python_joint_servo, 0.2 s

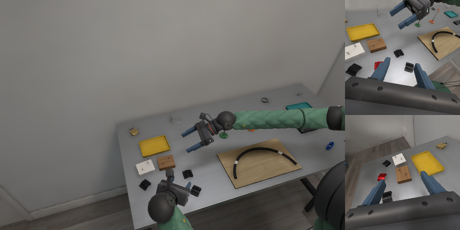R joints 46 14 -76 94 -120 33 -13, 665 309 131, 14 86 -49, 99 -17 -3, 87. L joints -22 11 33 130 -112 84 -54, 472 420 150, 60 -55 -59, -68 -73 -1, 60. Torso joints 848. Camera 36 603 973, 68 -24 -69, -36 -93 -2
right.servo_j([0.804, 0.252, -1.326, 1.644, -2.090, 0.581, -0.224])
right.gripper.move(0.087)
left.servo_j([-0.377, 0.195, 0.582, 2.262, -1.948, 1.462, -0.948])
left.gripper.move(0.060)
torso.move(0.848)

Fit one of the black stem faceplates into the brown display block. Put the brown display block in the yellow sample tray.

right.servo_j([0.809, 0.197, -1.362, 1.559, -2.066, 0.567, -0.279])
right.gripper.move(0.084)
left.servo_j([-0.402, 0.169, 0.514, 2.231, -1.994, 1.437, -1.009])
left.gripper.move(0.058)
